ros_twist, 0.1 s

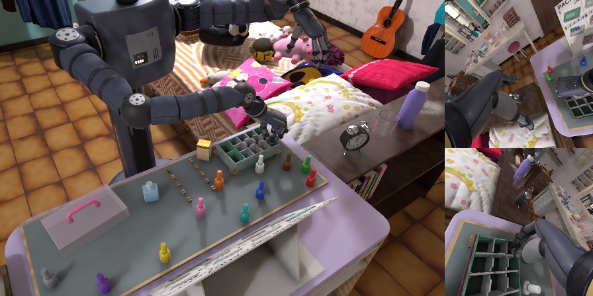R 564 193 82, 5 4 -100, 53 85 6, 11, tips 15 34 124, 24 59 126, 6 60 126, -10 42 57, -22 42 51. L 553 302 338, 0 0 -100, -100 0 0, 96, tips 15 12 123, 21 -106 124, 4 -106 125, -13 -107 122, -28 -104 102. Base. Camera 1075 -532 831, -53 51 -68, 67 74 3

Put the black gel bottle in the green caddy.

right_twist: {linear: {x: 0.002, y: -0.009, z: 0.015}, angular: {x: 0.00, y: 0.00, z: 0.00}}
right_gripper: {position: 0.022}
right_thumb: {thumb_x: -0.001, thumb_y: -0.038, thumb_z: -0.001}
right_index: {index_x: -0.001, index_y: 0.040, index_z: 0.000}
right_middle: {middle_x: 0.000, middle_y: 0.038, middle_z: -0.001}
right_ring: {ring_x: 0.000, ring_y: -0.010, ring_z: 0.018}
right_little: {little_x: 0.006, little_y: -0.020, little_z: 0.041}
left_twist: {linear: {x: 0.000, y: 0.000, z: 0.000}, angular: {x: 0.00, y: 0.00, z: 0.00}}
left_gripper: {position: 0.096}
left_thumb: {thumb_x: 0.000, thumb_y: 0.000, thumb_z: 0.000}
left_index: {index_x: 0.000, index_y: 0.000, index_z: 0.000}
left_middle: {middle_x: 0.000, middle_y: 0.000, middle_z: 0.000}
left_ring: {ring_x: 0.000, ring_y: 0.000, ring_z: 0.000}
left_little: {little_x: 0.000, little_y: 0.000, little_z: 0.000}
cmd_vel: {linear: {x: 0.000, y: 0.000}, angular: {z: 0.00}}
